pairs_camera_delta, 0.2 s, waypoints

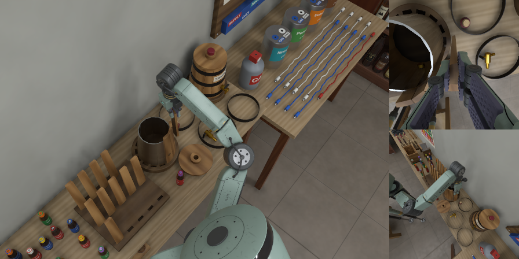R -82 -66 1522, 1 46 89, 80 -54 27, 10. Base. Camera 1496, 6 -50 -86

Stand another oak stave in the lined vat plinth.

position x=-11 y=+8 z=-4 grip=-10 | base forward=+0 left=+0 turn_left=+0.0
